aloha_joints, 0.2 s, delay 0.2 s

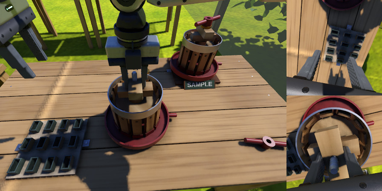R joints 110 14 -101 97 110 -82 79, 393 2 205, -2 0 -100, 0 -100 0, 36. L joints 114 54 -90 112 -70 102 -30, 380 220 286, 0 0 -100, -100 0 0, 53. Torso joints 416. Base. Head -3 49. Camera 118 -5 466, 65 -4 -76, -6 -100 0
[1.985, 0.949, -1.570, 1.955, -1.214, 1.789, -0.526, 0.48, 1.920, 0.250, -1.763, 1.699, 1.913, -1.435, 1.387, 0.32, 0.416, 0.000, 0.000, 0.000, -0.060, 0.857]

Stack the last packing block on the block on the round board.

[1.985, 0.948, -1.570, 1.955, -1.214, 1.789, -0.526, 0.48, 1.919, 0.251, -1.765, 1.705, 1.909, -1.430, 1.392, 0.48, 0.416, 0.000, 0.000, 0.000, -0.062, 0.856]
